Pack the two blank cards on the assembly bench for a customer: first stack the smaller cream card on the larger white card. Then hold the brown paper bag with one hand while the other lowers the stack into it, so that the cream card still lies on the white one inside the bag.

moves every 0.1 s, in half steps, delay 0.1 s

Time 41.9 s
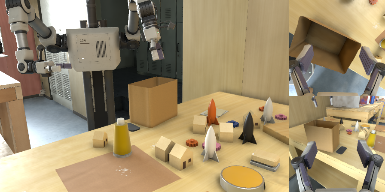C514 R406539544595499469469497405077e344465587 L515531530523596482471489405087e491453615

R580506494474474510496 L581514527499464514500
R579508492474474510500 L579524526499464514500
R579508492472474511497 L581532527499464516500
R579508492472476511500 L581542525499464516500
R579508492472476509496 L579550526499464514500
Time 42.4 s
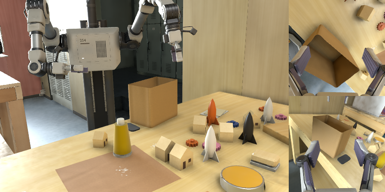C514 R430542541600505495497469405067e368470584 L539537537512599488509487401096e510458617

R577508491474476510500 L577558526499464514500
R577508489472474511497 L577566526499464514500
R575508489472476511500 L575574524499464514500
R575510489472476509496 L573580525500466512500
R575508489474476510500 L569584523500468512500
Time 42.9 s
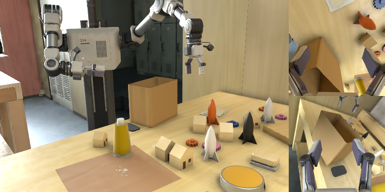C514 R452545539597515517522448417057e385478584 L559554543502600491541491409096e527470617

R575508489472476511497 L565586522498468512500
R573508489472476511500 L561588521498470512500
R573508489472476509497 L559590521498472510500
R569508488474478510500 L558592518498474510500
R563506487474480508500 L554592518498474510500
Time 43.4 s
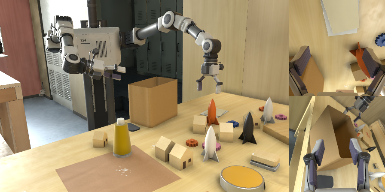C514 R473547537589530534545434440049e397492583 L577578549493599490565497424096e539490616

R549504488481484505500 L538586515499480508500
R530502493487490504500 L523576510499488504500
R509500497 L507558505
L499540504
L495520505
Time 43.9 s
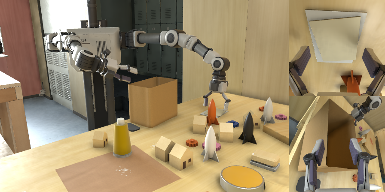C514 R483549534583539540555430454049e401512582 L585598551489599489574500433096e542513613

hold
L495498503
R495498505
L495496503500498500500
R495498507498500500500
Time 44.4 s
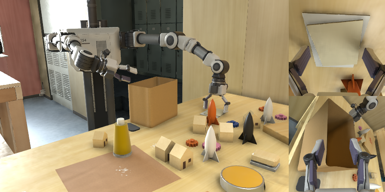C514 R483549534584538539554430454049e401512582 L585600551489599488574500433096e542516613

R495496507
hold
hold
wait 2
L495496505
L493496507
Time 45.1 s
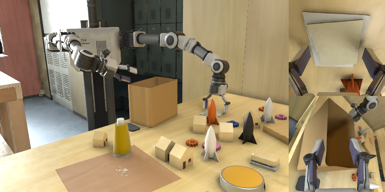C514 R483549534584539539554429454049e401511582 L585600551489599488574500433096e542516613

L491494506
hold
hold
hold
L497502504
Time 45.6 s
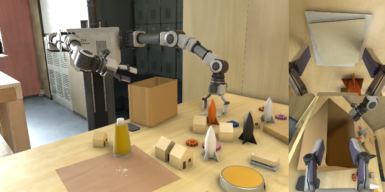C514 R483549534584539539554429454049e401511582 L584600551489599488574500433096e542514613

L497508506
L497512506
L497510506
hold
L495498503
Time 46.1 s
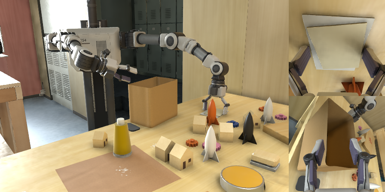C514 R483549534584539539554429454049e401511582 L584603551489599488575500433096e542517613

L495496503500500500495
hold
hold
hold
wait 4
L495486505
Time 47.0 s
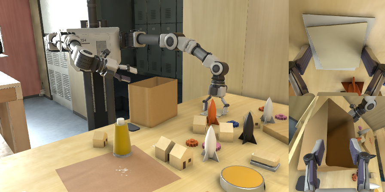C514 R483549534584539539554429454049e401512582 L584602551489599488575500433092e542517612

L495474505
L495460505
L495454505
L497458504
L497470504
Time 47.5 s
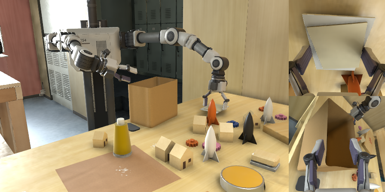C514 R483549534584539539554429454049e401511582 L584595551489599488575500433092e543511613

L497484506
hold
L495496503
hold
hold
hold
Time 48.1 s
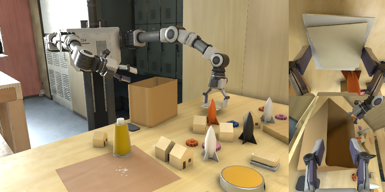C514 R483549534584539539554429454049e401511582 L584593551489599488574500433092e543508614

R500512512 L490482498
R503526517 L481466493
R505536517 L470446484
R502536513 L463432479
R502534511 L454416471
R500530510 L447406468
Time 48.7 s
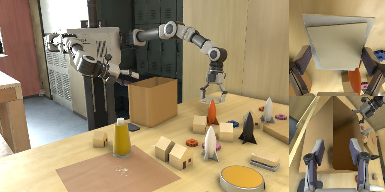C514 R484556536584539539554429454049e402515582 L580583547489599488575500433092e541501613

R498516510 L439402467
R497504508500502500460 L436404470
R497498508500500500460 L430406473
R494498509500500500460 L423410474500498500500
R493498507500500500477 L417418477
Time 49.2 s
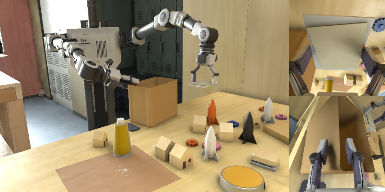C514 R485560536584539539554429454034e402520582 L567562539490599488575500433092e532485612

R495494507 L410424482
L400436490
L394450499
L388470510
L385488518500498502500
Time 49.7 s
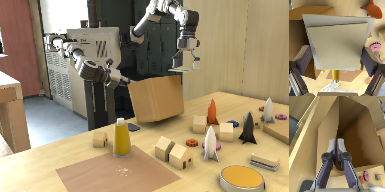C514 R485560536584539539554430454001e402520582 L541542534490599488575499434092e519469613

L389510527
L401528533
L421538531
L443542524
L469538515
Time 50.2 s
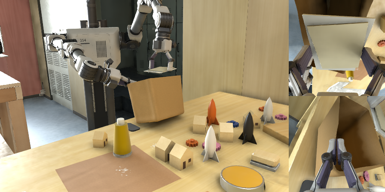C514 R485560536584539539554430454001e402520582 L515545539490599488576499435092e505456616

L486532510
L495518505
hold
L498498502
hold
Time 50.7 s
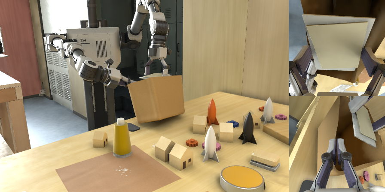C514 R485560536584539539554430454001e402520582 L511552541489599488576500435092e504457615

hold
hold
hold
L498498500
L500500500
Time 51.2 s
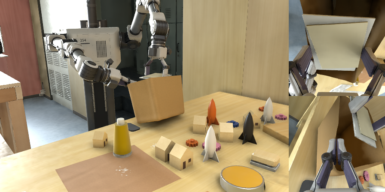C514 R485560536584539539554430454001e402520582 L511552541489599488576500435092e504457615

hold
hold
hold
hold
hold
